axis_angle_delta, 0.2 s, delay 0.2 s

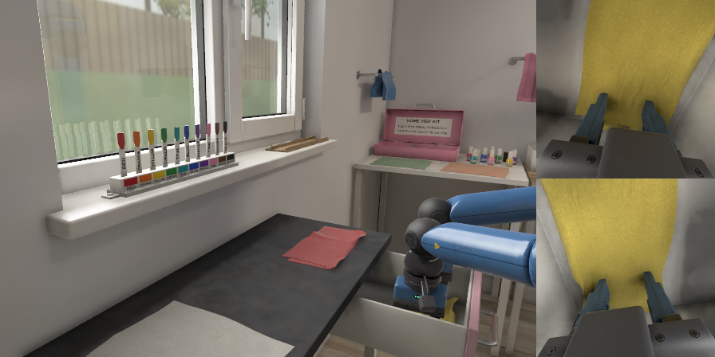R 333 -133 667, 0 0 -100, 100 6 0, 50. L 334 27 666, 0 -1 -100, -100 -6 0, 50. Base. Camera 260 771 1163, 48 -84 -23, -87 -50 0

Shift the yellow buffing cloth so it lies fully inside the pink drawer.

right position: 0.1 0.0 -0.3
left position: 0.0 0.0 -0.2; rotation: 0.99 0.03 0.11 0.4
base: 0.0 0.0 0.0
